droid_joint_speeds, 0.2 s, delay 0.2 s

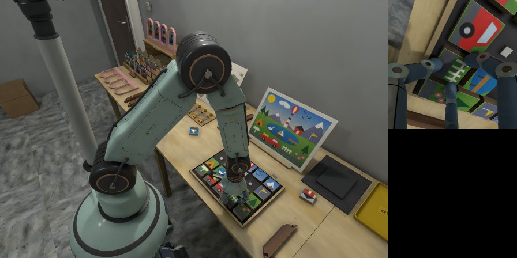R joints 22 31 131 11 12 -39, 321 -141 38, 1 0 -100, 100 10 1, 42, tips 0 -25 144, 27 13 146, -29 14 146. Torso joints 295. Base. Camera 0 -418 805, 36 63 -69, 85 -53 -4

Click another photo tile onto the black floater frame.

[0.00, -0.06, 0.02, -0.05, 0.04, 0.05, 0.81, 0.000, 0.000, 0.000, 0.000, 0.000, 0.000, 0.000, 0.000, 0.000, 0.002, 0.000, 0.000, 0.00]
